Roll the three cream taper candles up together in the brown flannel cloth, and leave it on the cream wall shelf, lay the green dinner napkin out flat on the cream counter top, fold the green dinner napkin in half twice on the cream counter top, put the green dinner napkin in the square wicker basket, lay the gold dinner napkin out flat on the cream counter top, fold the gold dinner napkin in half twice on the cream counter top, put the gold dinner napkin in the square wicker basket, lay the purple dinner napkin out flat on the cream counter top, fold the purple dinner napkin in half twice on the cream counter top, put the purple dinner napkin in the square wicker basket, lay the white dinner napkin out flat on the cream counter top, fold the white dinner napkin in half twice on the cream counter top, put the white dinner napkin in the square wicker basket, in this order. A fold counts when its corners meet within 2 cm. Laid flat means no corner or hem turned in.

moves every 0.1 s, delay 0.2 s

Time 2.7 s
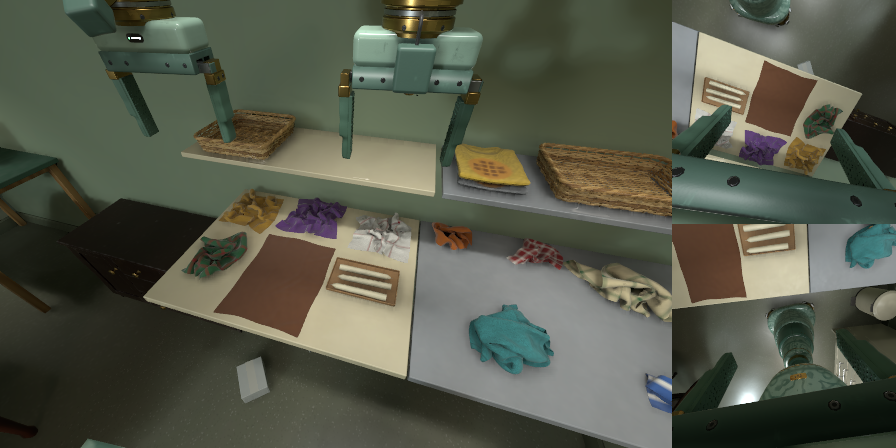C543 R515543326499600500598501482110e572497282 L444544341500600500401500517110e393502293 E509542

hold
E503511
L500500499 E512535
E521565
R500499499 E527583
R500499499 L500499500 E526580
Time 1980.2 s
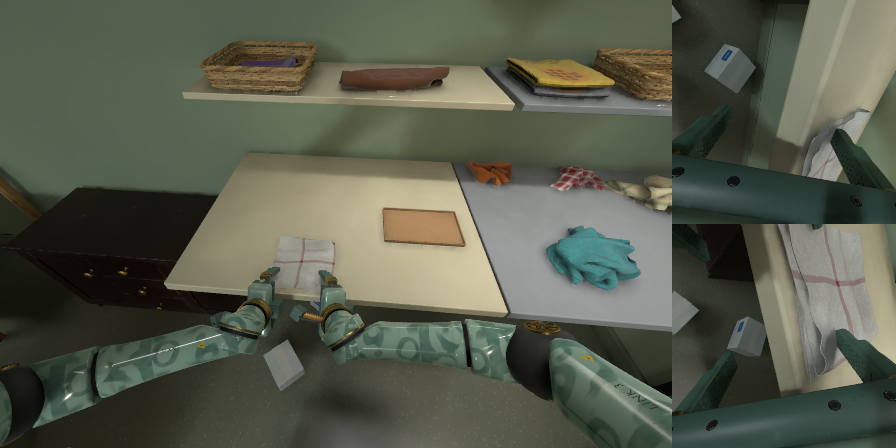C546 R488659339474560575507423564110e565598278 L456660340508564576507423564110e391600267 E506546

R499504488507500499500 L499504487507500499500
R499504489507500499500 L499504488507500499500
R499503489506500500500 L499504490506500499500
R500503490506501500500 L499504491506500499500
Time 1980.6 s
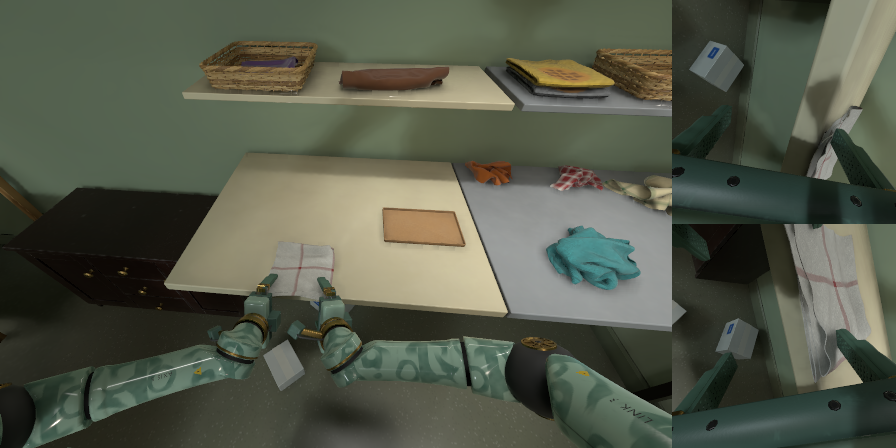C546 R487660334475552581506417555110e565602274 L455661336509556583506417555110e390602262 E506546

R500503492505501499500 L499503491505500500500
R500502494505500499500 L499503492504500500500
R500502495504500500500 L499503495503499499500
L500502497502499499500
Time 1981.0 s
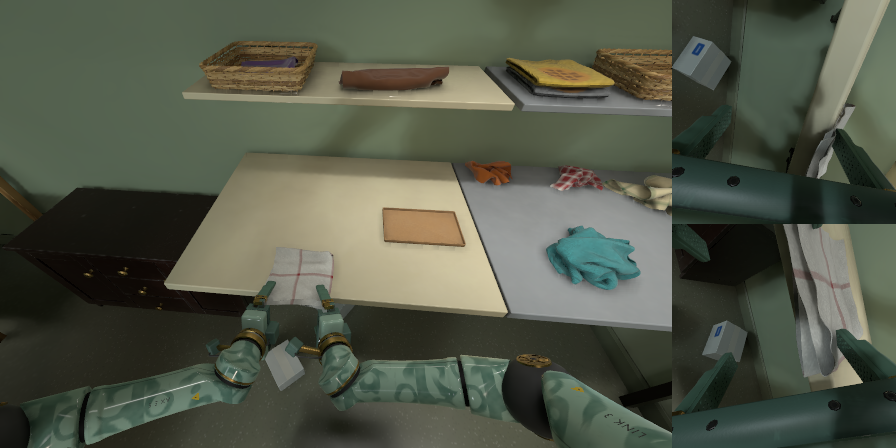C546 R487661331475544586505412547110e563606270 L455662332510547588506412546110e390604258 E506546

R500501499500500500500 L500502498500500500500
hold
hold
hold
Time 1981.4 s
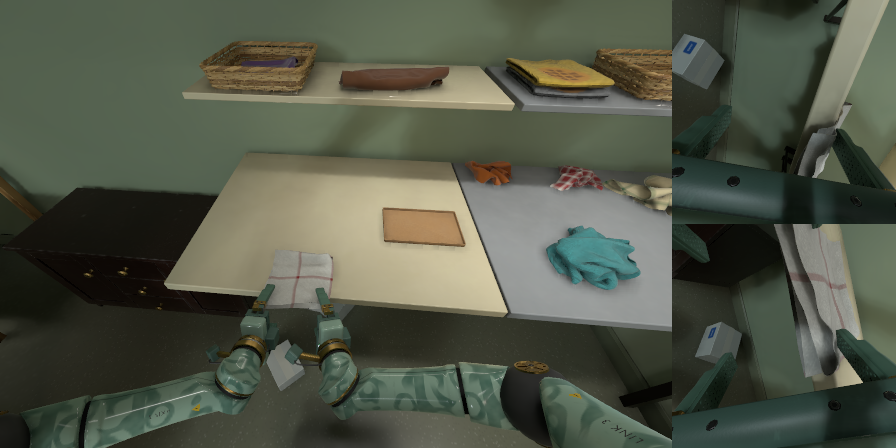C546 R487662329475541588505410543110e563607268 L455662331510543590505410543110e391605256 E506546

hold
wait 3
R500498500501500500500 L499499500501500500500
R500496501503500500500 L499496501503500500500
R501493502505500499500 L499493502505500500500
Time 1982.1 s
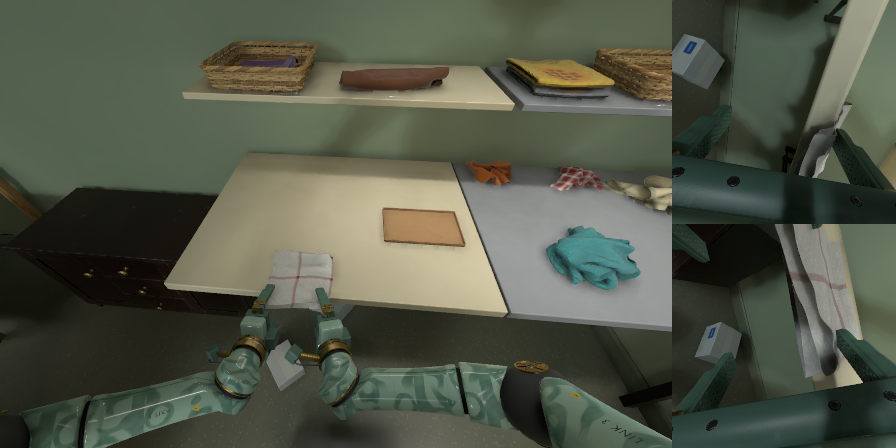C546 R487661329475540588505410543110e563607268 L455662331510543590505410543110e391605256 E506546

R501491501507500499495 L500492502506500499495
R500491501508500499500e497500500 L500491501508500499500
R500492501509500499495e496501500 L500491502510499499495
R500491501511500499500e495502497 L500492502511499499500
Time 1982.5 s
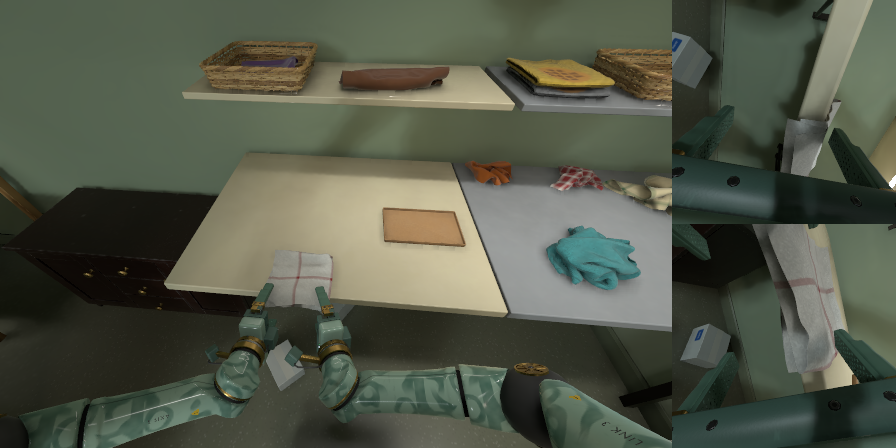C546 R487659330476533591504406535105e563607268 L455659332511535593504406535105e391605255 E506546

R500492499511500499495e495503495 L501492502511500499494
R500491499511500499500e494503496 L501491501511500499500
R501491500512501499496e494504496 L500491501511500499495
R500492500512500500500e493504496 L500492501511500499500
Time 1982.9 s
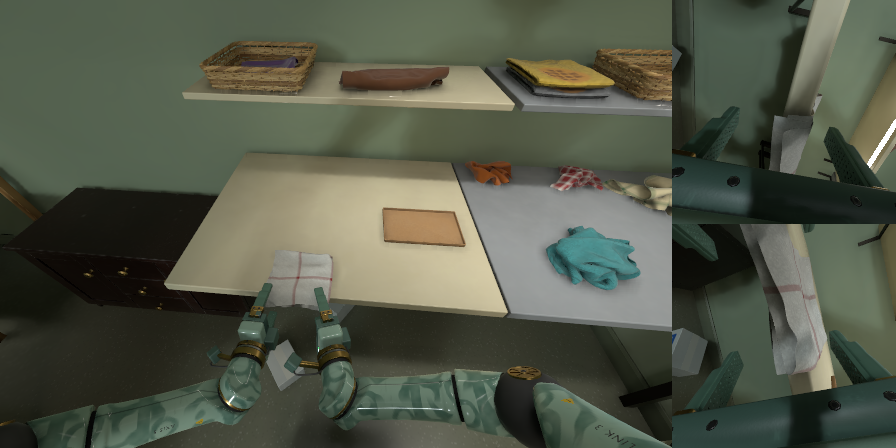C546 R487655330476519595502402520096e561608267 L455656333511520597502402520094e393607254 E506546

R500493498511500500495e493503496 L500493501511500499495
R500494498510500499500 L500493500511500499500
R500494498510500499493 L500494500510500499492
R500495499508500499500 L500495499508500499500
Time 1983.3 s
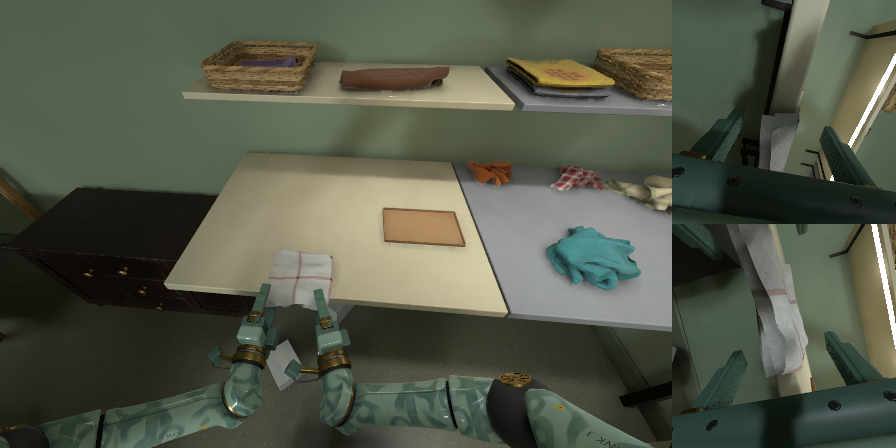C546 R487652330476503597501400503087e558609265 L455652333511503599500400503084e395609253 E506546

R500497498506500499493 L499496498507500500493
R500497498505500500500 L500496496506500500500
R500497497505500500493 L500496495506500499492
R500498498504500500500 L500497496505500499500
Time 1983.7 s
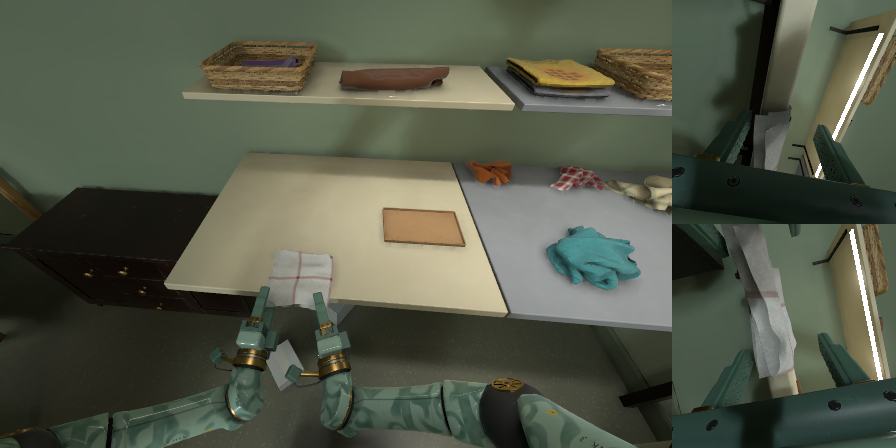C546 R487650329476493597499400492073e556610264 L455650333512491599499400491069e398610252 E506546

R500498499504501500494 L499498498504500500494
R500497499 L500497499503499500500
R500496499501500499495 L500497499502499500493
R501496500501500499500 L500497499
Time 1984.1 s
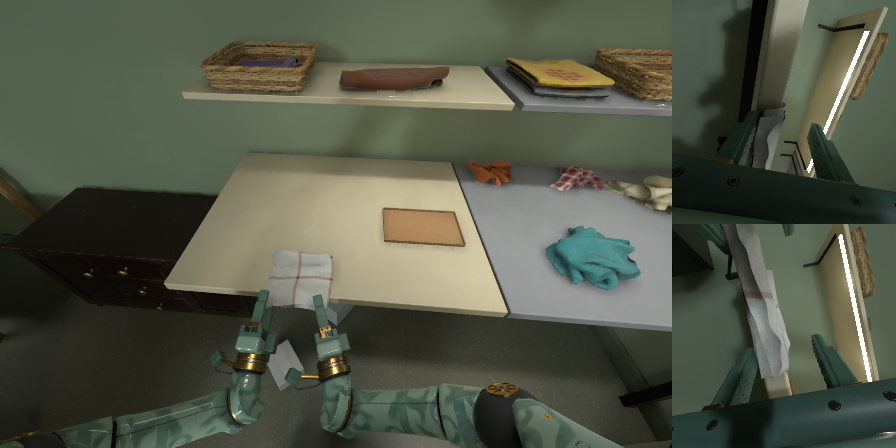C546 R487649329477487596499401486060e554611262 L454649331511484598498401485055e400611252 E506546

R500496501501500500494 L500497500500500500494
R500495501 L500497500501500500500
R500495500501500500497 L500496500501500500495
R501495500500500500500 L500496500499500500500
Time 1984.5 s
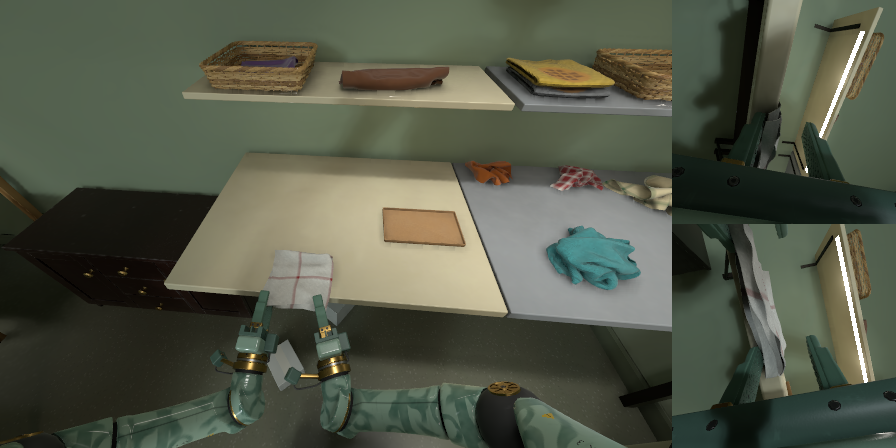C546 R487648329476486596498401485049e554611263 L455648331511483598498401483042e400611251 E506546

R500496500498500500496 L500497500498500500496
R500496501498500500500 L500497500497500500500
R500497501498500500496 L500496499496501500495
R500498501497500501500 L500497499497500500500e493495503
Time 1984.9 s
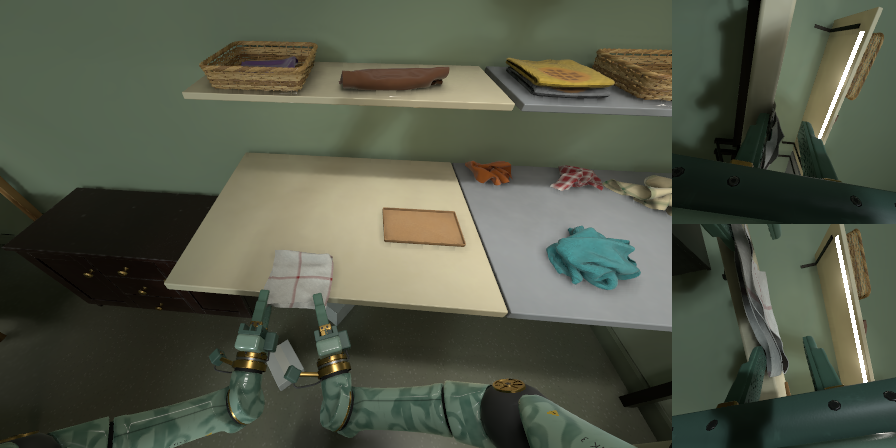C546 R487646329476487596498401487042e556610263 L455647331511485598498401485033e399611251 E506546

R500498500 L500499500498500501500
L500499501
L500499500499500500500
R500500500
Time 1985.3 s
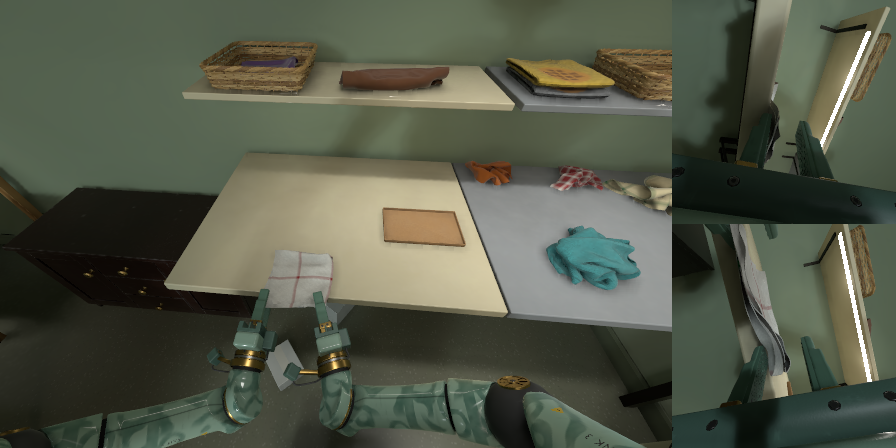C546 R487645329477490597499401489038e558610264 L454646331511489599499401489028e396609252 E506546

hold
hold
R500499498501500500500 L500499499502500500500
R500498497503500499500 L500499498503500500500
R499498496504500499500 L500499497503500500500
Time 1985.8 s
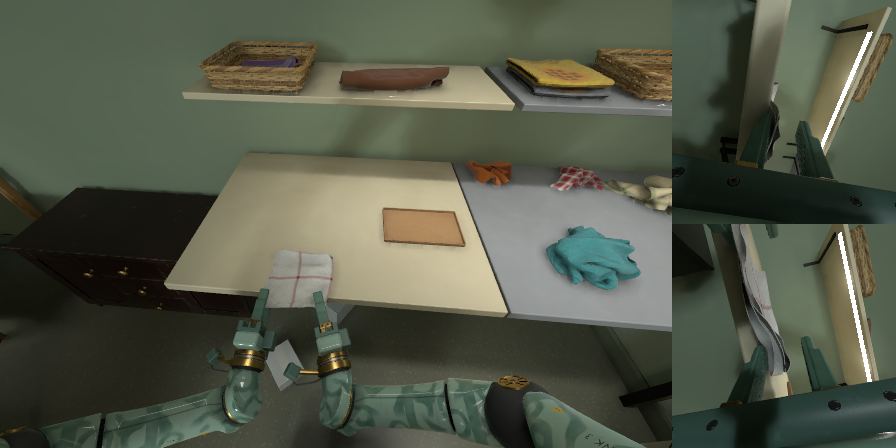C546 R487645329477490597499401489038e558610264 L454646331511490599499401490028e396609252 E506546

R499498495504500500500 L500498496503500499500
R500498495504500500500 L500498496503500499500
R500498495504500500500 L500499497503500500500
R500498496 L500499498
